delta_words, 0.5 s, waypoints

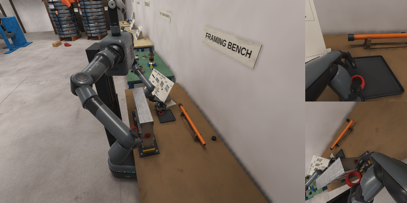R -125 612 599, -26 11 96, 61 79 8, 23, tips 17 19 108, 26 73 109, 6 45 67, -13 41 59. L 50 941 1188, 16 81 -56, -92 -9 -39, 29, tips 17 -15 108, 27 -77 109, 6 -44 75, -13 -41 67. Base. Camera 984, -2 57 82, 100 3 0

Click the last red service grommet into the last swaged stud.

R right 0 close 15t501503499i500495498m500500500r500501499 L left 1 down 27 away 2 ccw 1t500500500i499500500m500500499r500500500 B500500500
